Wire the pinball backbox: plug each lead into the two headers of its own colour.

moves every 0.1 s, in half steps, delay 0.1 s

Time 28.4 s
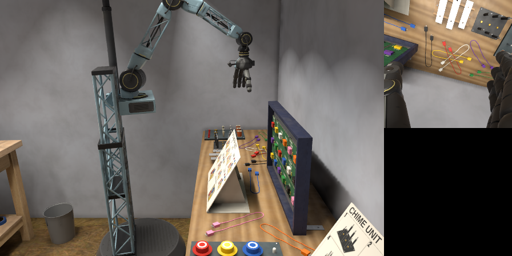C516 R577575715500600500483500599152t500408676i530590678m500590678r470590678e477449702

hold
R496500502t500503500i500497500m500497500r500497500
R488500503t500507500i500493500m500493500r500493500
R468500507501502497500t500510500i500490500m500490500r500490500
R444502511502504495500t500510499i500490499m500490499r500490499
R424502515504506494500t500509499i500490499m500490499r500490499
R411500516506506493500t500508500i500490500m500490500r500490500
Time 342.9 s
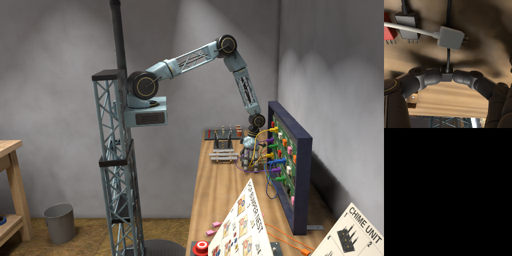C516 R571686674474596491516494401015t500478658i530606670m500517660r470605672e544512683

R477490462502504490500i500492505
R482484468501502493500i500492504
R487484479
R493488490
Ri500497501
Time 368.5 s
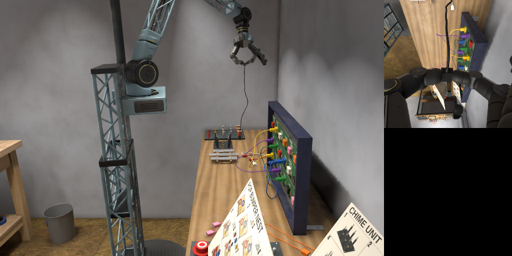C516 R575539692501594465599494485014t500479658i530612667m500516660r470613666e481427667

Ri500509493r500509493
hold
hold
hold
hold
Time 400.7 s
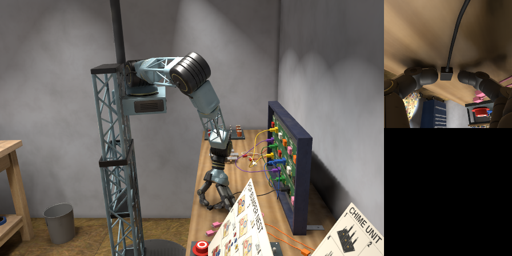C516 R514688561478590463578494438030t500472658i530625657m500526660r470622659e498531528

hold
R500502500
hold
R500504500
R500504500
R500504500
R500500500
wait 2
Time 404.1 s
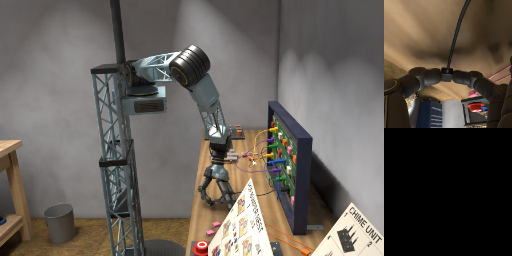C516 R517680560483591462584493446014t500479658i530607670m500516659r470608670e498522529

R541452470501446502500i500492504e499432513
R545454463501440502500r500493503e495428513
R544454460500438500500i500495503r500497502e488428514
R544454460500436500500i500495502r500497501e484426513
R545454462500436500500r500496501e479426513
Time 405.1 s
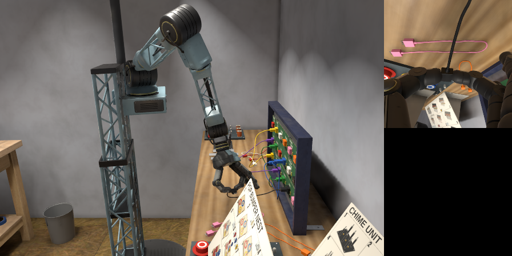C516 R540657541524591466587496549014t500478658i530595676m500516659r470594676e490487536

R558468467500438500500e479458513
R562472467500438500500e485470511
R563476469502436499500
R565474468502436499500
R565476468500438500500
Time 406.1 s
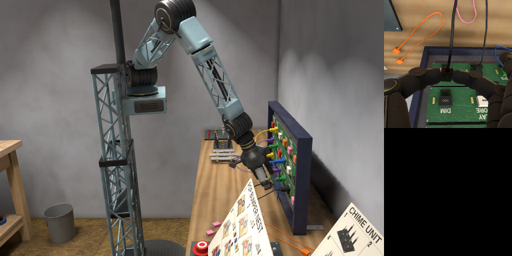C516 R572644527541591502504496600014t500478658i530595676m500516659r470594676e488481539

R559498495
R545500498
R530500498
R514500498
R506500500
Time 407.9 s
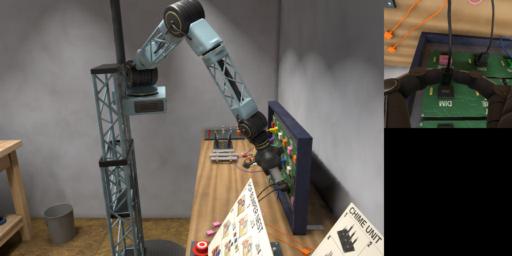C516 R582644526541591502502496600014t500479658i530616663m500516659r470616664e495483541

hold
R505494502497500497500
R509486505492500497500
R510484504492502497500
R512486503492502497500
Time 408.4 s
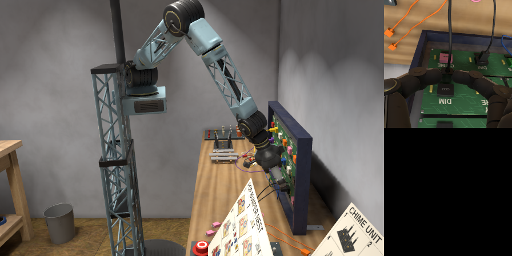C516 R583642527543590500502499600014t500479658i530622659m500516659r470621660e495481543

R515492500
R517496499
R515500500
R511500500
R510502498
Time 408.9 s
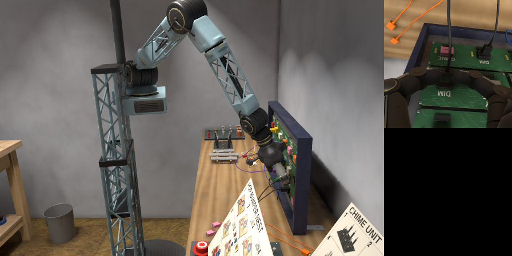C516 R587641527544590497503502600014t500479658i530622659m500516659r470622660e498481545

R510502498
R508502499
R511500500
hold
hold
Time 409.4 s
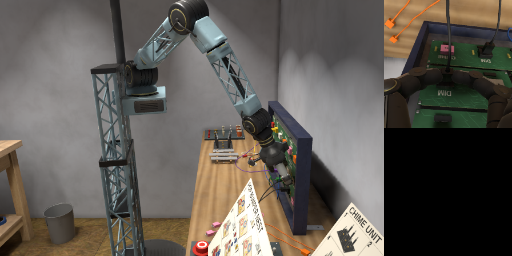C516 R589641527544590497503502600014t500479657i530622659m500516659r470622660e499481545

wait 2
Rt500509496m500487494
Rt500517491i500494505m500475485r500494504
Rt500524485i500492506m500466474r500492506
Rm500466475r500492506
Ri500492506r500492506
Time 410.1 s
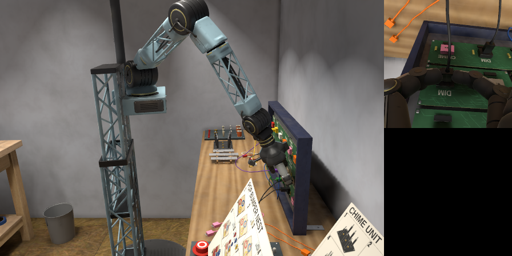C516 R589641526544590497503502600013t500479658i530615665m500516659r470619661e499481545

Ri500492505
Ri500508494r500507494
Ri500515488r500512489
Rr500514487
Rr500507493
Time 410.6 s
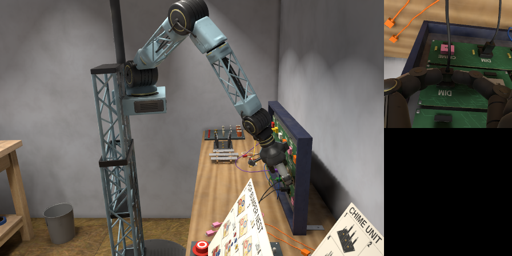C516 R589641526544590497503502600013t500479658i530623658m500516659r470629652e499481545

Rr500498502
Rr500495505
hold
hold
hold
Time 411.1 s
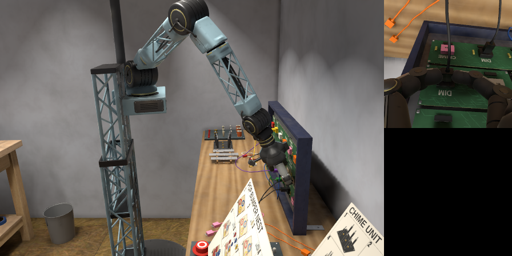C516 R589641526544590497503502600013t500479658i530626656m500516659r470624658e499481545

hold
R512500502
R513500501
R516502502
R520502500
R522502501
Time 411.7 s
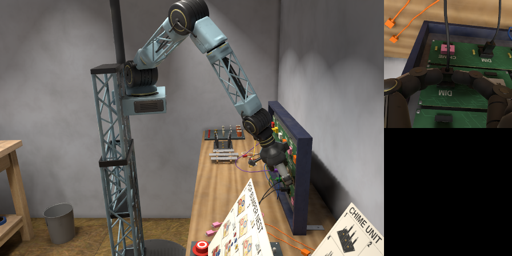C516 R589641526544590497504502600013t500480657i530626656m500516659r470624658e499482545

R522502501
R524502501
R527504502
hold
hold
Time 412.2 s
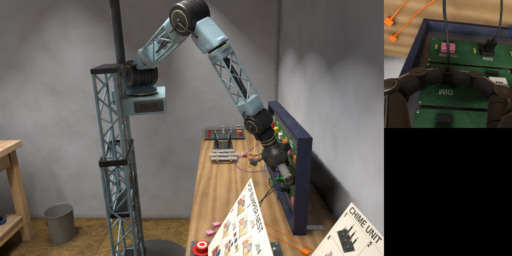C516 R590641526544590497504501600013t500480657i530626656m500516659r470624658e500482546

hold
R510502502t500518490m500473483r500503498
R503500501500500500500t500506497m500489495r500501499
R500500500t500499500m500499500r500499500
R501500502m500501500r500499501
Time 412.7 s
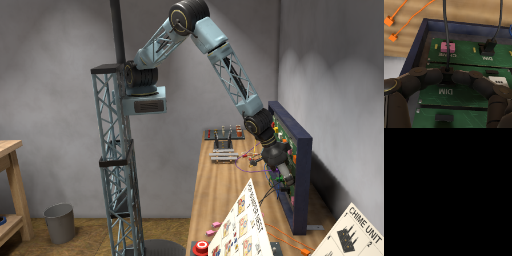C516 R590641526544590498504501600014t500479658i530626656m500516659r470625657e499482545

R497498503t500499499r500498502
R490494502m500501500r500497503
R470486502t500498499m500502500r500499501
R452476505t500494500m500507500r500501499
R433466515500500504500t500495501i500499501
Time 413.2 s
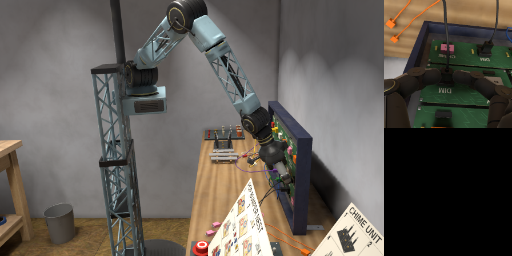C516 R585638527544590497504501600020t500476657i530626656m500519659r470623659e495478545

R425460527501498513500t500497501m500506501r500502498
R424460536501498523500
R429464538502500532500e541426593
R431464542501502539500e552434604
R426462551502502545500e550440607
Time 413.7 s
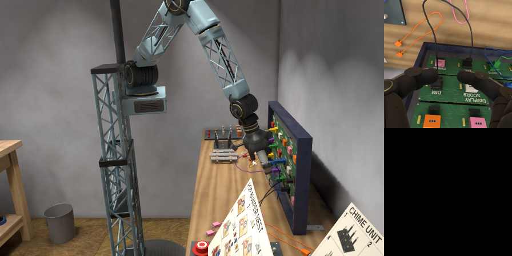C516 R566629535526596498503501600029t500472658i530625657m500525660r470625657e497461560

R424462562502506545500e544448603
R438470580502512536500
R453480596502520525500
R467488612502524514500
R476492619503526507500
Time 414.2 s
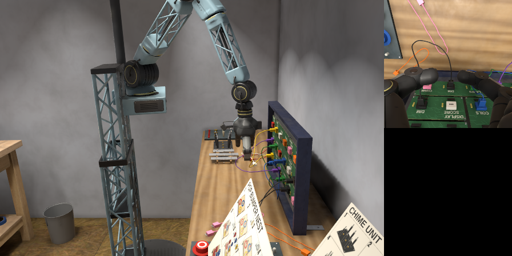C516 R551623556502600499515501599029t500472658i530625657m500525660r470625657e505450583

R479494620503528503500
R479496620503528503500
R481494619503528501500
R481494621503528501500
R481494619502528499500
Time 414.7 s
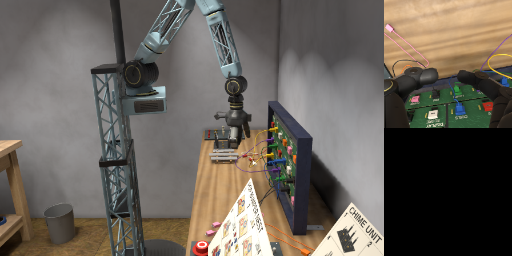C516 R546621586501600501539499592029t500472658i530625657m500525660r470625657e508444602

R481496619502528499500
R481494619503528501500
R481494619503526501500
R484496617503526501500
R492500616502528499500
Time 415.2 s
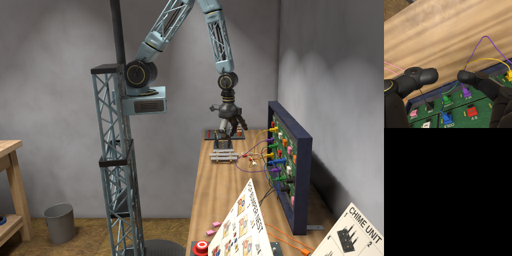C516 R541620616501600501560498580029t500472658i530625657m500525660r470625657e510439623

R505504615502528499500e510500591
R517508612502526499500e513508592
R525512605499524498500e512512586
R527512595498522494500e509514583
R524510579494518492500e503512584
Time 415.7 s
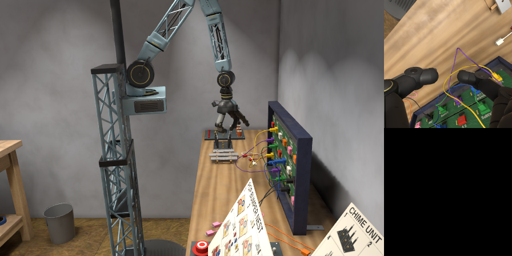C516 R545622643504600500577497564029t500472658i530625657m500525660r470625657e512441647

R519508561492514492500e496510584
R516508548491512493500e493512586
R514506544491510493500
R516506543490510491500
R516506543490510491500
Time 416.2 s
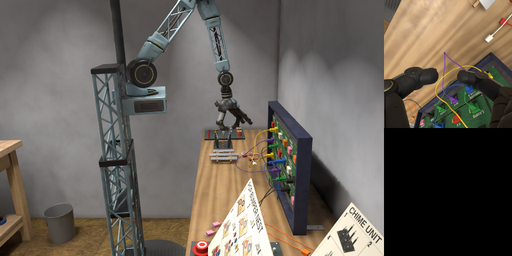C516 R550624656510599492584497555029t500472658i530625657m500525660r470625657e510444669

R514506544490510491500
R514506544490510491500e471522595
R516506543489512494500e468526594
R516506543489512494500e465530593
R516508548489512494500e459534600
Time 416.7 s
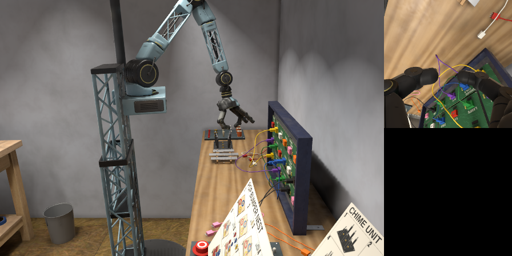C516 R553625667514597482589496546029t500472658i530625657m500525660r470625657e503450692

R518508553486512493500e455542604
R520510557484512494500e453548605
R520512559484514492500e452552598
R529524559484518492500e460570601
R541540561484524492500e473594605
